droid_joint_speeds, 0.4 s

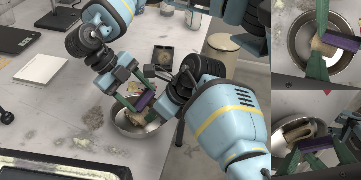R joints 121 67 -104 103 -51 94 114, 373 -310 70, -54 40 -74, -84 -28 47, 65. L joints 102 -14 -86 93 52 -77 50, 376 -250 52, 29 -44 -85, -83 -55 0, 0. Torso joints 401. Camera 647 211 567, -35 -70 -63, -90 44 1

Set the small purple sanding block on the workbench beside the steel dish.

[0.17, -0.08, -0.01, 0.21, -0.45, 0.10, 0.25, 0.46, 0.04, 0.01, -0.03, 0.03, 0.04, 0.04, 0.00, 1.00, -0.001]
